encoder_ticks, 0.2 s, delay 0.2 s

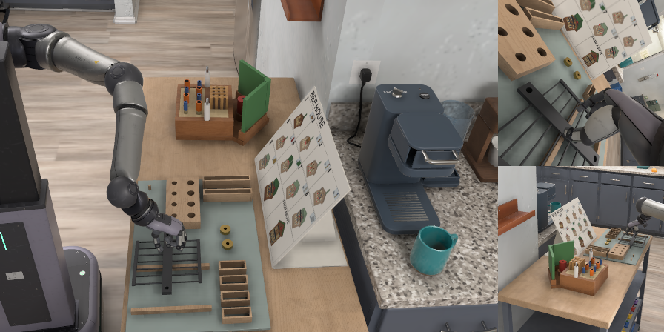R joints 86 127 -59 66 117 -68 -113, -408 -449 883, -12 1 -99, -10 -99 0, 21, tips 13 16 105, 13 63 105, 5 37 63, -8 33 55. Torso joints 799. Base. Camera -1289 -403 1897, 74 -19 -65, -19 -98 6
3022,3495,1376,2803,3377,1272,764,21,13,16,105,13,63,105,5,37,63,-8,33,55,799,0,0,2048

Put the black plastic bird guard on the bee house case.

3035,3506,1380,2805,3377,1279,742,21,13,16,105,13,63,105,6,37,62,-8,33,55,799,0,0,2048
